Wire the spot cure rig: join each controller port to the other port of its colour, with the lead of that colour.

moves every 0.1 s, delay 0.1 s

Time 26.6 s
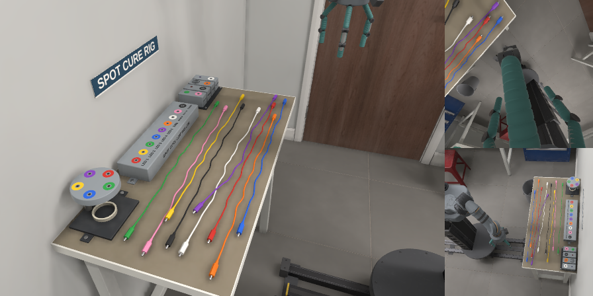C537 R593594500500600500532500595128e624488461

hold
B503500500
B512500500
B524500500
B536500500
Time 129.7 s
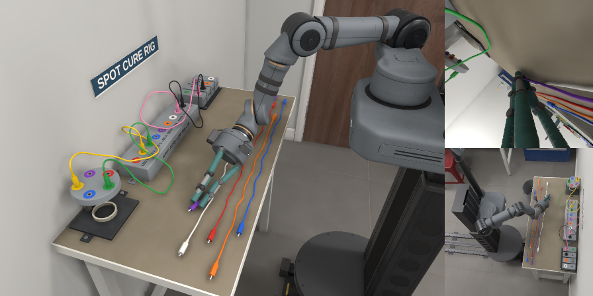C537 R484653395446546429526589537016e550567453

R496480499518480510500
R496476498518480510500
R492473498518480511500
R489470498518480511500
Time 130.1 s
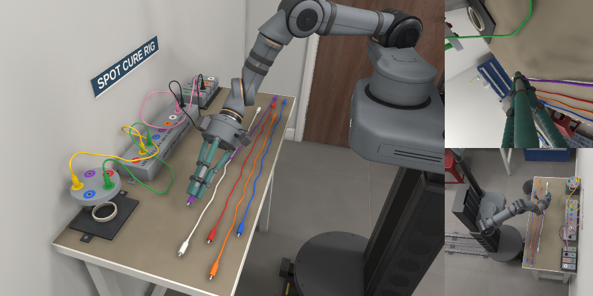C537 R482644395459558429497577564015e547556455

R484468498518481510500
R481468497519481510500
R478469497519481510500
R475470498518481511500
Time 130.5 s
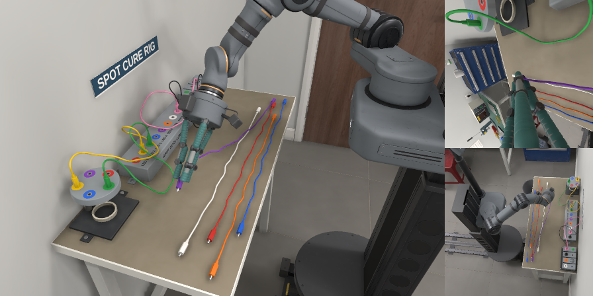C537 R475630394469571437465553577015e541540453

R473471498518480511500
R471473497518480510500
R469475497518481510500
R469477498518481511500
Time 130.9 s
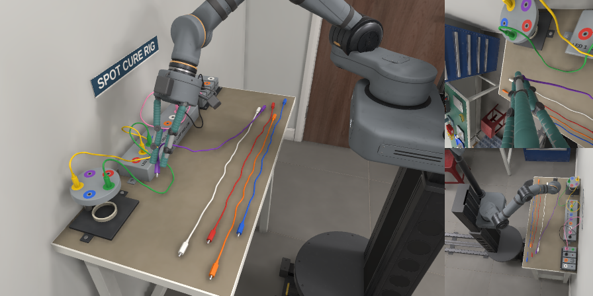C537 R462617394475582449435525572015e532529447

R468478499519481511500
R466480499519481511500
R464483499518481511500
R463486500518481511500
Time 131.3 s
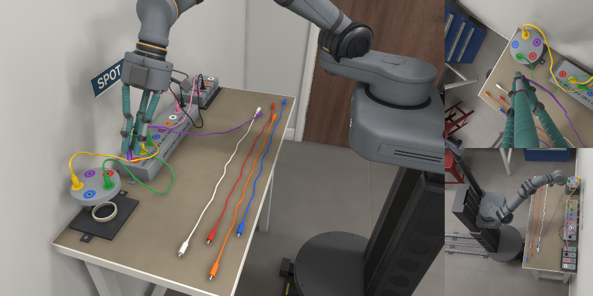C537 R448607394473590465415495552015e523528438

R463490501518481511500
R463495501519480511500
R466504501519480511500
R470513502518481511500
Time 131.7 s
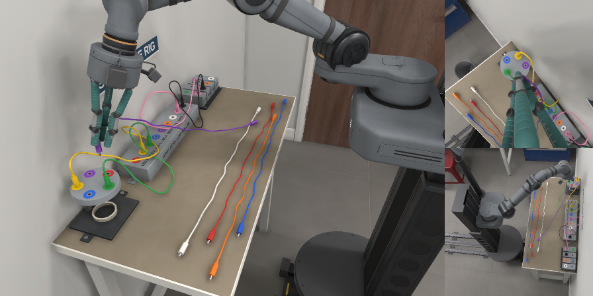C537 R431603394467592482407470520015e514534426

R479519503518481512500
R488522503517482511500
R495521501511488507500
R498518500505494503500
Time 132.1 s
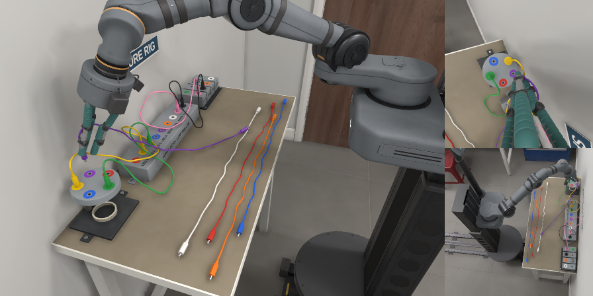C537 R423611396455589495412455485015e511540420

R500512501
R501506501
hold
hold
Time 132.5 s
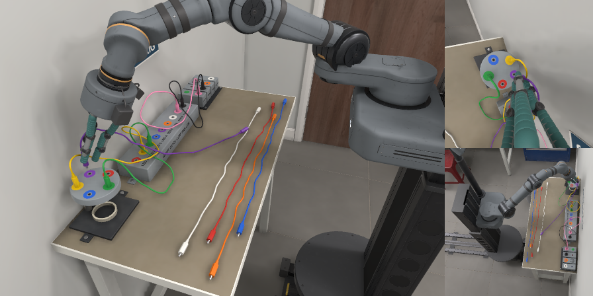C537 R423615396454589495413454482015e511541420

hold
hold
hold
hold
hold
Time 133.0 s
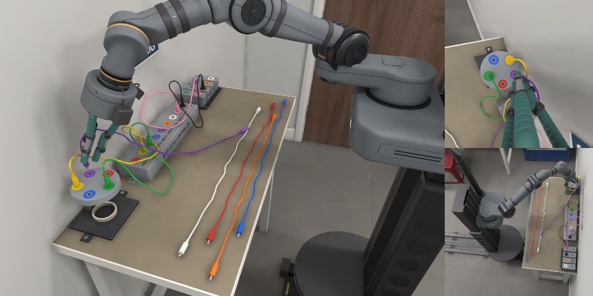C537 R423615396454589495413454482015e511542420

hold
hold
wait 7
R500505500
R499510500
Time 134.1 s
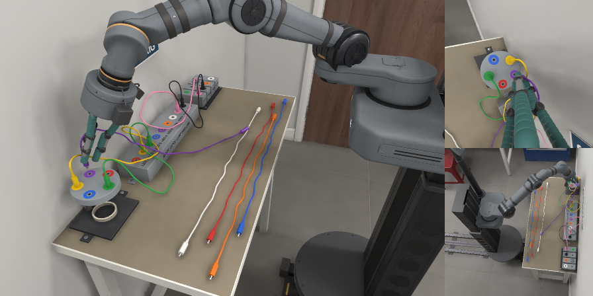C537 R423616396454589495413454482015e511542420

R499510500
R499508500
R501507500
R501508500
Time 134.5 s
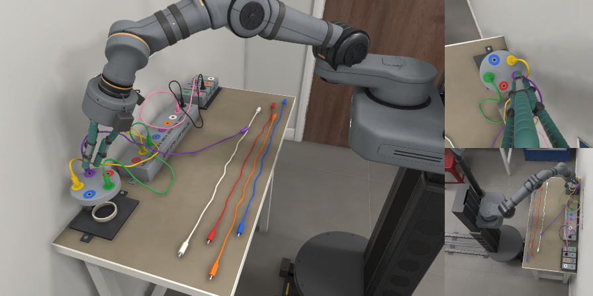C537 R423620396454589495413454482015e511543420

R501509500
R501511500
R502514500
R502516500
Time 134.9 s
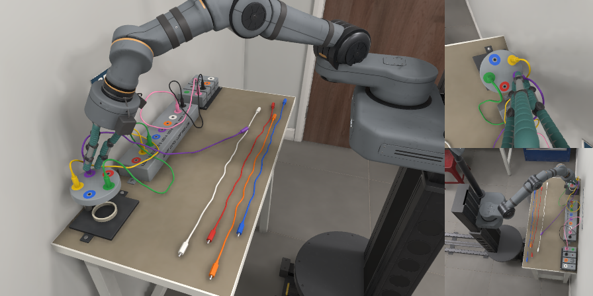C537 R423621396453588495414453482015e511544420

R502517500
R502517500
hold
hold
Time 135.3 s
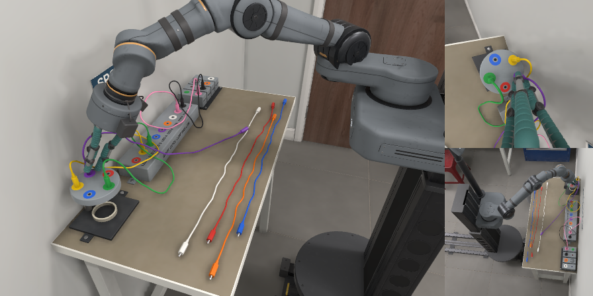C537 R423622396452587495414452482015e511544421

R501509500
R501504500501501496508
R500501500
R500499500
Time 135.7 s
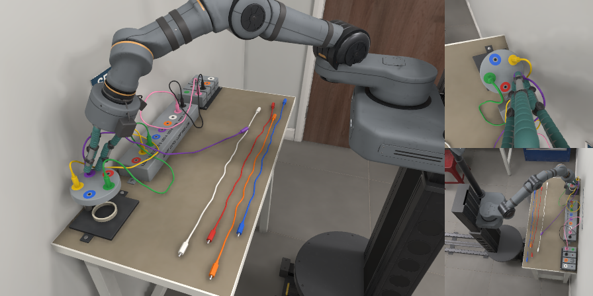C537 R423622396454589496413454482016e511544420

R499499500
hold
hold
hold
hold
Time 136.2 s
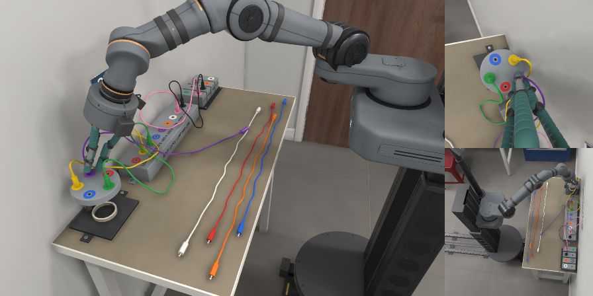C537 R423622396455589496412455482016e510545419

R500499500500500501510
R500499500500500501507
hold
hold
R503495500
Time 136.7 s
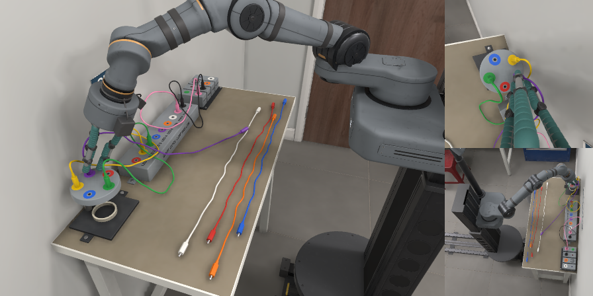C537 R423622396454589496413454482023e510544420

R509484501500501499500
R518473504502506498500e511483499
R525467507505514496500
R532466511507519495500
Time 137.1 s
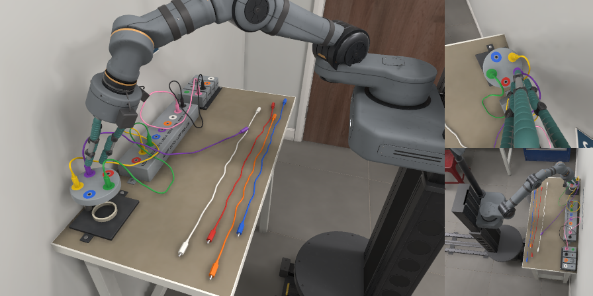C537 R428613397456590501411456487023e515537419

R539467517508520494500
R547472527509521494500
R552481537508521494500
R553493543508521494500
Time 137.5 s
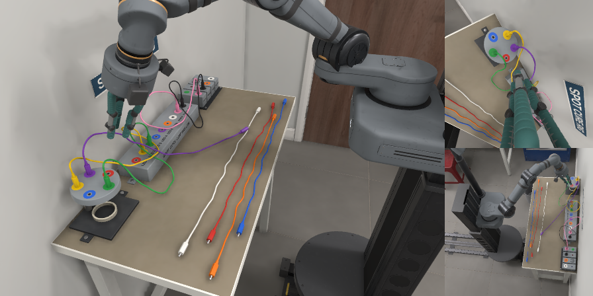C537 R443601404464591520408462507023e522528417

R552504547508522493500
R550512548508522493500
R547518549509521493500
R545523549509521493500
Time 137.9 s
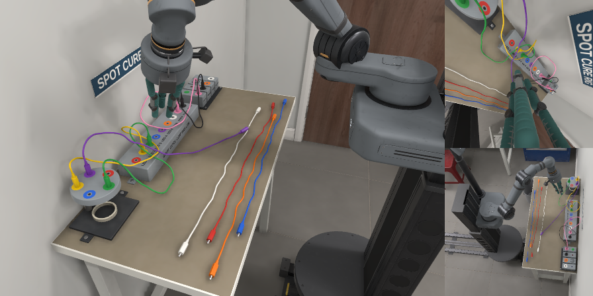C537 R466601423481590538411467532023e530520423

R544528548508521493500
R541531548508521494500
R539533547508521494500e489517515
R536536544507521494500
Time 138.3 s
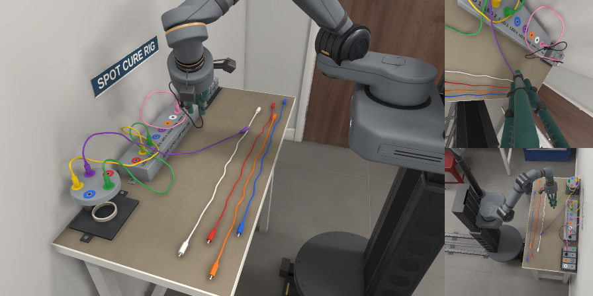C537 R485613444502586552422469554023e530521429

R532538541507521494500
R526537535507520494500
R521535528507520494500
R517532521506518495500
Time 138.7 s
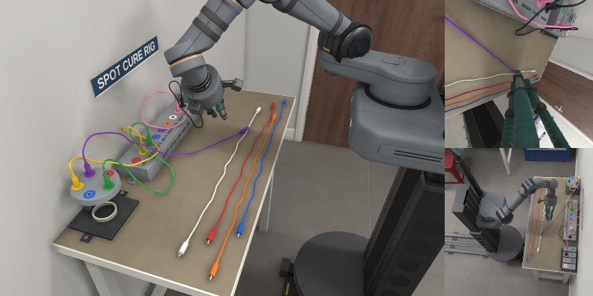C537 R499629462527578556439468573023e521532435

R512528515505513497500
R507519509503507499500
R502509504
hold
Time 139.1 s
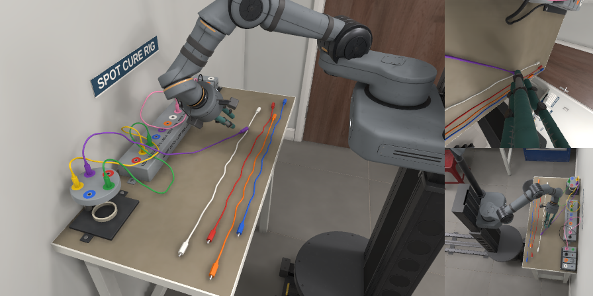C537 R505641469543572555454465581023e512545438

R500501500500500500500
hold
hold
hold
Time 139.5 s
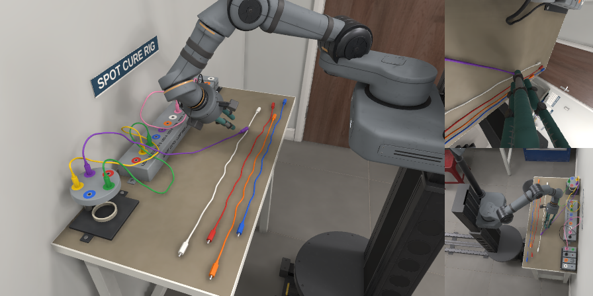C537 R504641470543572555454465582023e512546438

hold
R507504505505504495500
R515508510511509490500
R518513512513510488500
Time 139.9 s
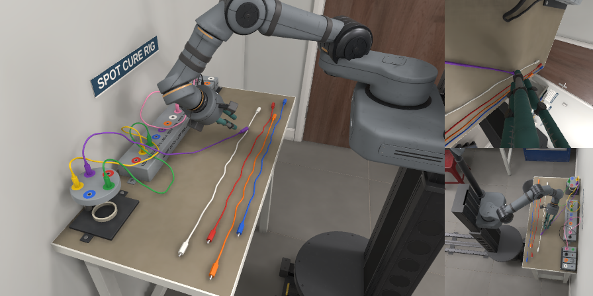C537 R507642471549566557456463582023e511548438

R518516513513509488500
R517518513510507491500
R513518509506505494497
R507513505503502497500
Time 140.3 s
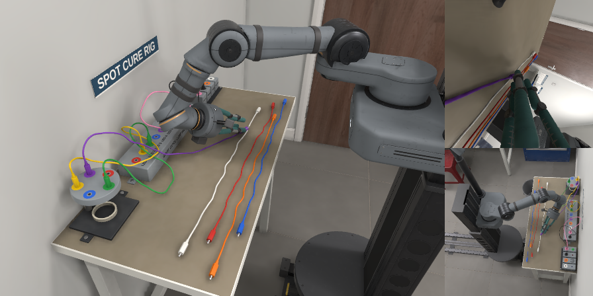C537 R514650476566548559460456581023e503567437

R502508502501500500490
R500505501
R499505502
hold
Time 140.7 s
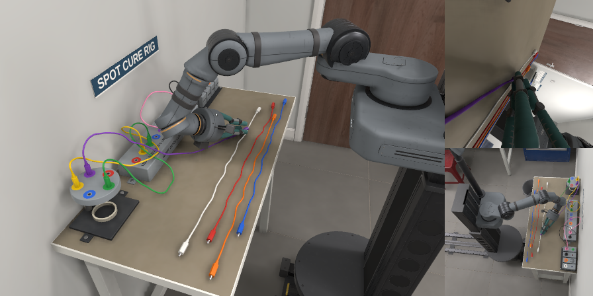C537 R516652476567545559460455580016e502572438

R499504502500500500492
R498499503500499501500
R497495505499497501500
R495496507499494501500
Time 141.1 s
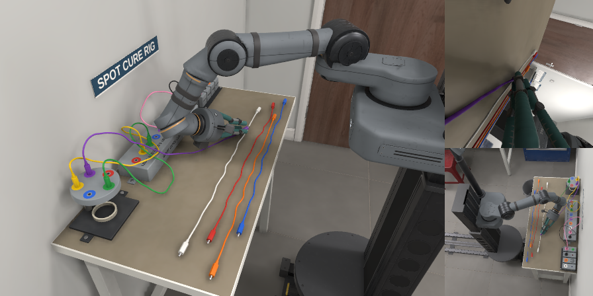C537 R515651477567545559459455580015e502572437

R494499507500493500500
R495502504
R498504501500498500510
R500503500500499501506
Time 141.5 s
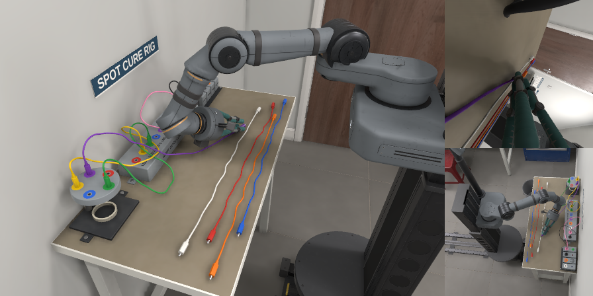C537 R513651479562545564454456577015e502570437

hold
hold
hold
R500503500
R500505500500501500492
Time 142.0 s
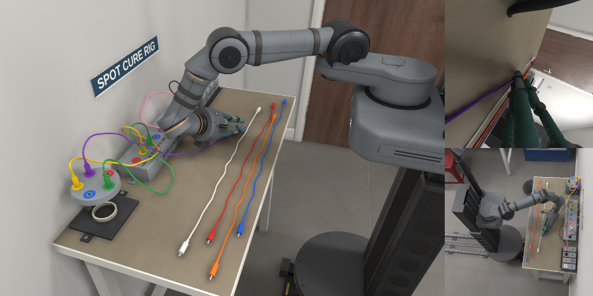C537 R513652479562546564454455576021e503570437

hold
R499504501
hold
R499504501499499500496
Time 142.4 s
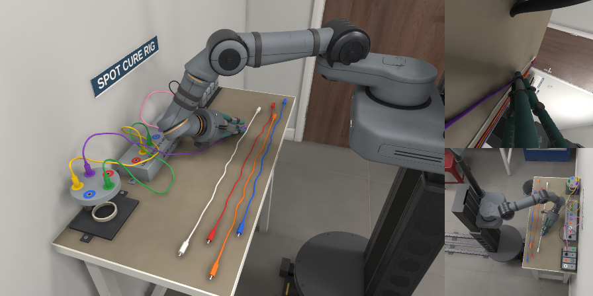C537 R514652479563545564454455577016e502572437

hold
hold
hold
R498493502495504510490
R497481501491508520500e522440527
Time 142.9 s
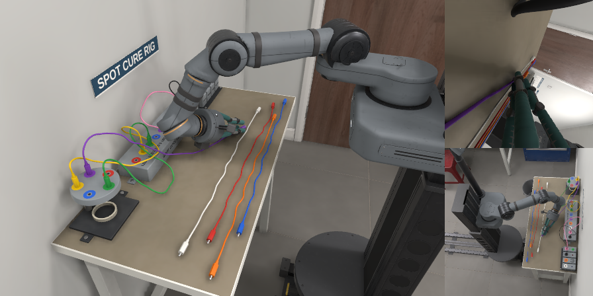C537 R514652479562545564454455577016e502572437

R495468499489510524500
R490461497490510523500
R479459492490510523500
R471461489490510522500
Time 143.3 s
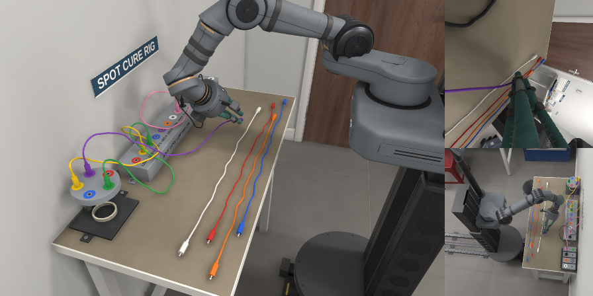C537 R511640479549572549479456587015e514544448

R464464489490510522500
R459468488490510522500
R455473486490509523500
R453478486491509523500
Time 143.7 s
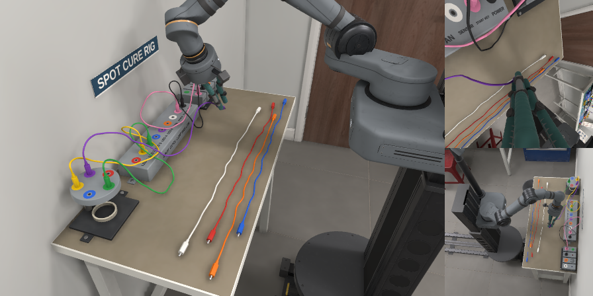C537 R496624474527591530506467594015e526527455

R451484486491509523500
R449490487490509524500
R447498488490509524500
R450507490489509524500e507510513
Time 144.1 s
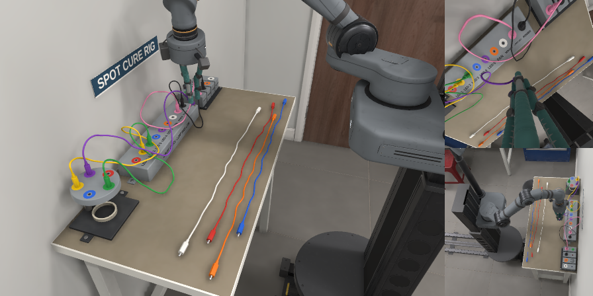C537 R474617468497599516528486595015e531523459

R459520493490509524500
R471529497490508524500
R484529498492506519500
R495525499495504512500
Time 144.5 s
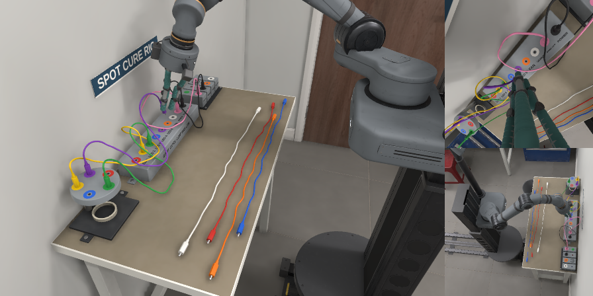C537 R456624465464593504541512590015e535528464

R500517499497502505500
R501509500
hold
hold
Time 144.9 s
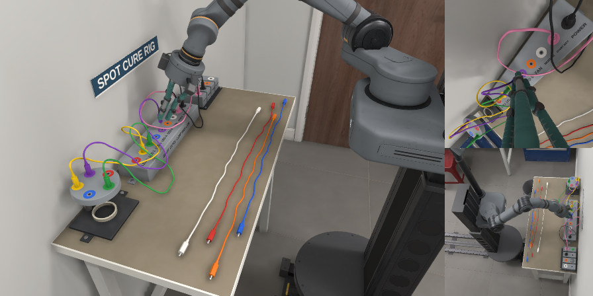C537 R454631465454589501543521588015e536531466

hold
hold
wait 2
R501504494
R501507489500500501500
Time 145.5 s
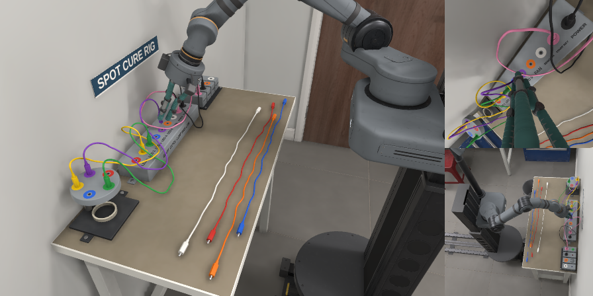C537 R455631464455589501543521588015e536531466

R500509491
R501509498
R500506504
R500502507
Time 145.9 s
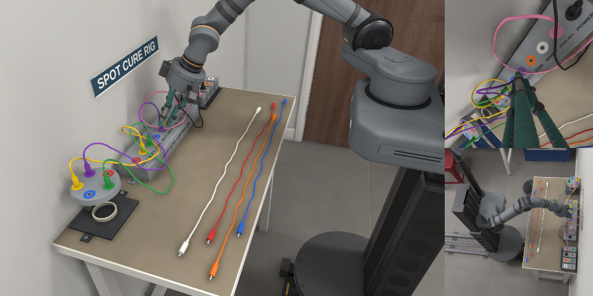C537 R455635462454589501543521588015e536533464

R499500512
R499500517
R499500521
R500500521
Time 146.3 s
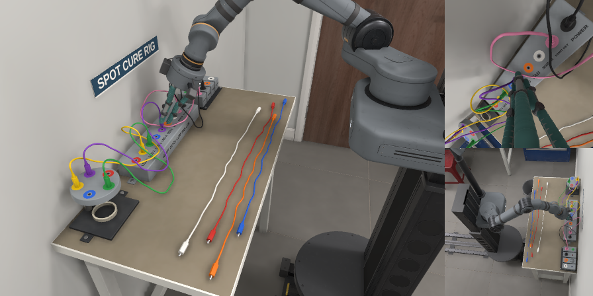C537 R454635469454589501543521588015e535534468

R500500513
R500499503
R500498491
R500497482
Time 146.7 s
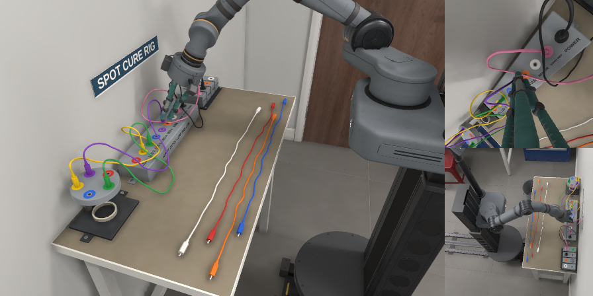C537 R455635472454589501543521588015e536534470

R501493481
R501490485
R500492492
R500497497
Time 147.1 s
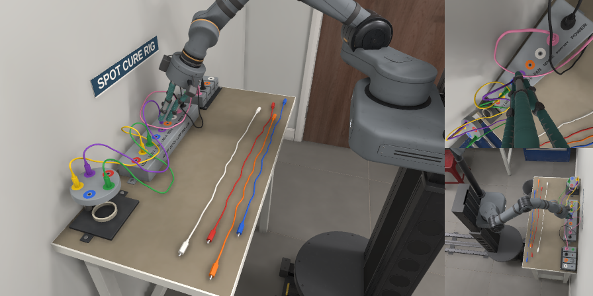C537 R455632465454589501543521588015e536531466

hold
R500499500
R500499500
hold
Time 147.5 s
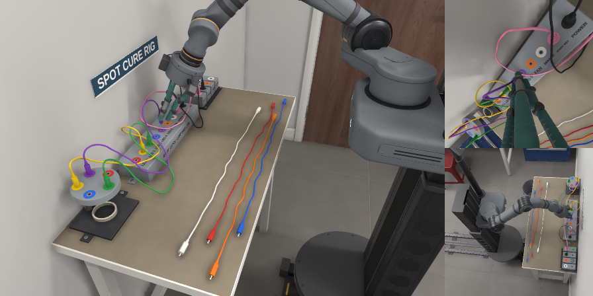C537 R455631464454589501543521588015e536531466

hold
R500503505
R499507510
R499509508
R500509503
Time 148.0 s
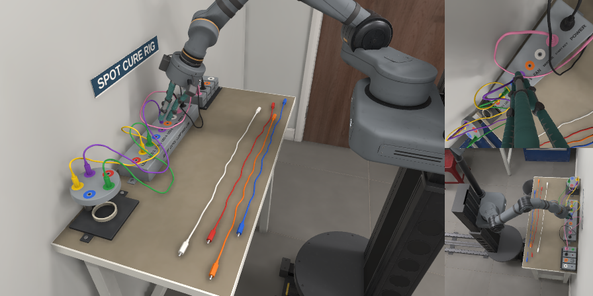C537 R455633467454589501543521588015e535532467

R501506498
R502502494
R504500488
R506500481
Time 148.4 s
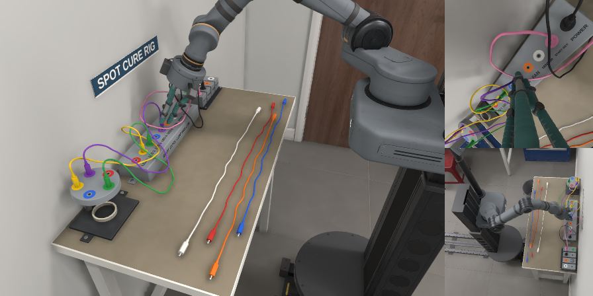C537 R455635466454589501543521588015e535533467

R508500477
R509500478
R510500481
R509501484
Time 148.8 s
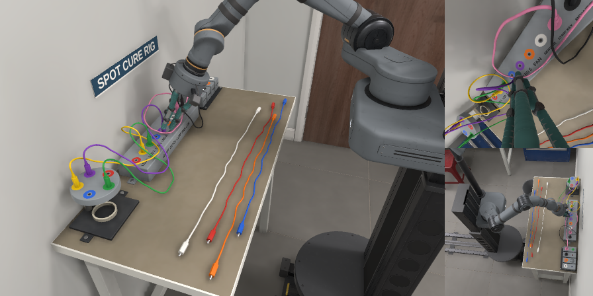C537 R458635457454589501543521588015e537532462

R505500491
R501500498
R496500506
R493500513
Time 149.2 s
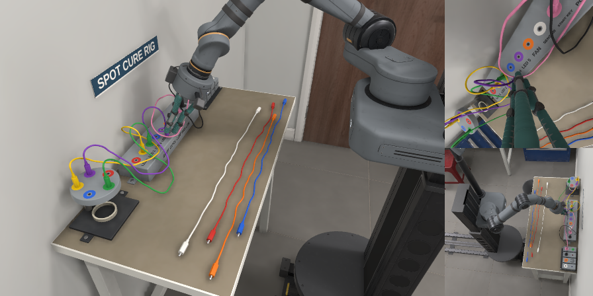C537 R460635453454589501543521588015e539531459

R491499517
R491497518
R492493516
R494491514
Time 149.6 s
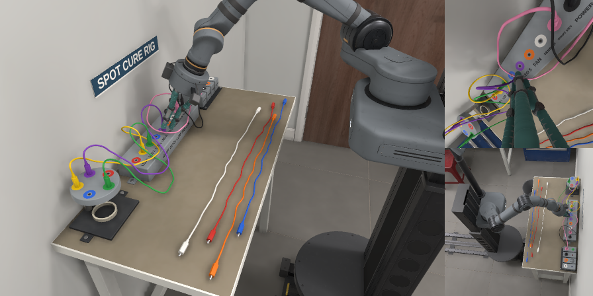C537 R457635460454589501543521588015e536531463

R496493509
R497495505
R498497502
R499498501
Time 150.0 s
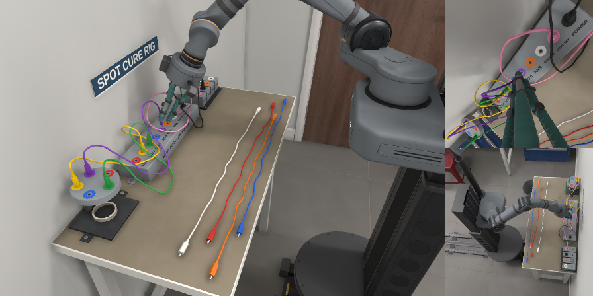C537 R455632464454589501543521588015e536530465

R500499501
hold
hold
hold
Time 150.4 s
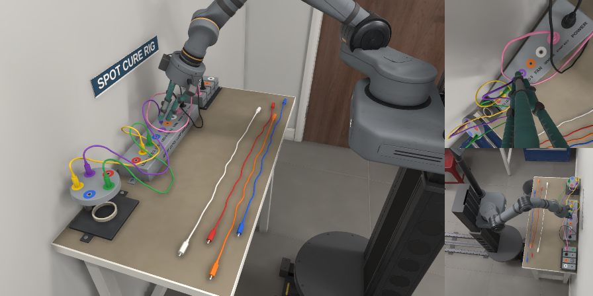C537 R455631464454589501543521588015e536530465

hold
R500505501
R500509501
R499510501
R500508500
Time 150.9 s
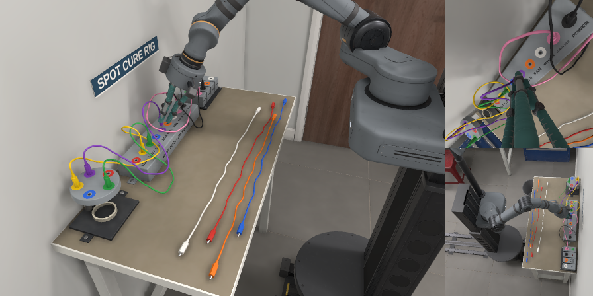C537 R455634465454589501543521588015e535531465

R500507500
R500508500
R500508500
R501510500
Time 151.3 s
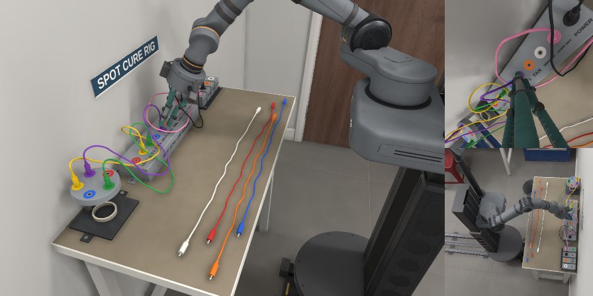C537 R455637464454589501543521588015e534533465

R502512500
R502514500
R502514500
R503512501
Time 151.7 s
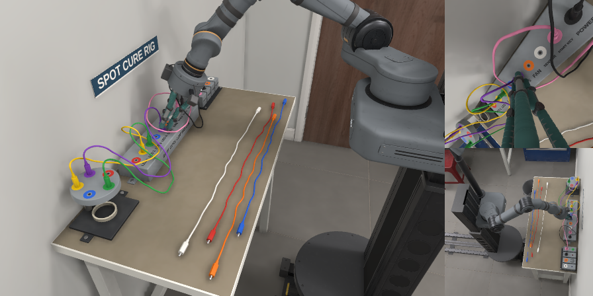C537 R455638464452588501542522588015e534535465

hold
hold
R502508501
R501503500500500497507
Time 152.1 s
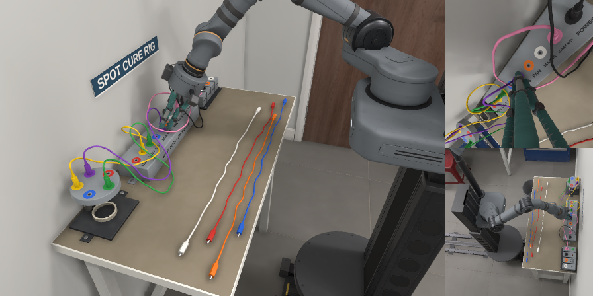C537 R455638464451587501542522588015e534535466

R501500500
R500498500
hold
hold
